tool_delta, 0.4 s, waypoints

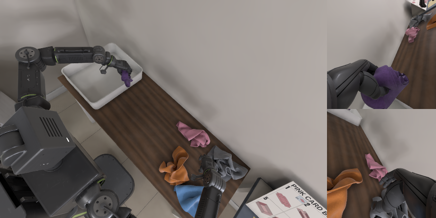R 308 885 135, 0 100 0, 23 0 97, 44, tips 12 11 104, 18 68 105, 3 68 105, -11 68 102, -23 70 92. L -123 837 644, 17 98 2, -97 17 -14, 15, tips 12 -25 104, 18 -52 105, 4 -53 105, -11 -49 103, -24 -49 92. Base. Camera 1828, 11 89 45, 99 -13 0

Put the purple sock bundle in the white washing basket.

R461477504500500506501t500500500i500499500m500500500r500500500l500500500 L427501507501493467486t501497500i500502500m500502499r500502499l501501500 B500500500
